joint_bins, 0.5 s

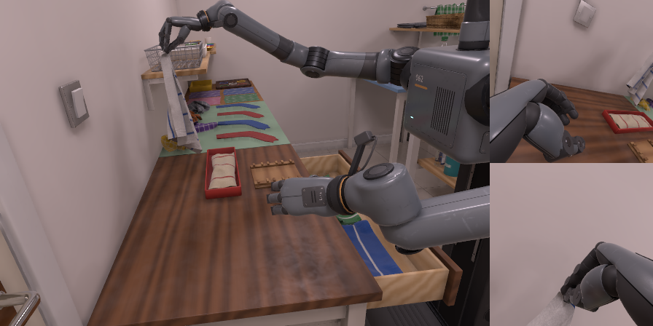R joints 77 52 -33 61 54 -47 14, 836 -322 1266, 62 7 -78, 78 9 62, 0, tips 14 41 124, 23 45 123, 6 51 126, -13 47 121. L joints 12 99 -36 116 -3 19 152, 531 214 999, 2 -86 -51, -100 -2 0, 28, tips 17 -24 124, 26 -69 125, 6 -69 125, -15 -69 121. Torso joints 599. Base. Camera 632 783 1325, -1 -91 -41, -100 5 -8

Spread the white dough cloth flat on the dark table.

132 118 116 153 98 123 171 0 128 128 128 128 128 128 128 128 128 128 128 128 128 128 128 128 128 128 128 76 128 128 128 128 128 128 128 128 128 128 128 128 128 128 128 128
